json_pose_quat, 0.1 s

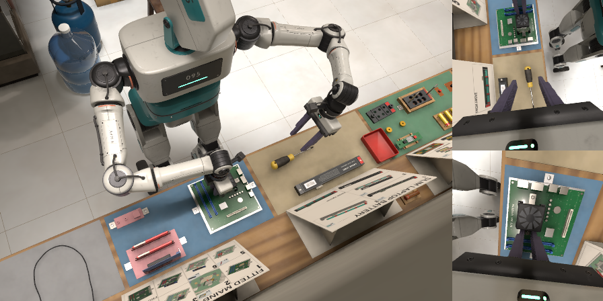R 411 -30 42, 0 0 -100, 100 -1 0, 18. L 415 292 184, 0 -34 -94, -100 -1 0, 59. Base. Camera 770 -302 1335, -34 27 -90, 46 89 9
{"right": {"position": [0.411, -0.030, 0.042], "rotation": [0.001, -0.712, -0.702, 0.001], "gripper": 0.018}, "left": {"position": [0.415, 0.292, 0.184], "rotation": [0.121, 0.701, -0.692, 0.122], "gripper": 0.059}, "base": [0.000, 0.000, 0.000]}

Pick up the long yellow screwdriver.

{"right": {"position": [0.411, -0.030, 0.047]}, "left": {"position": [0.415, 0.292, 0.176]}}
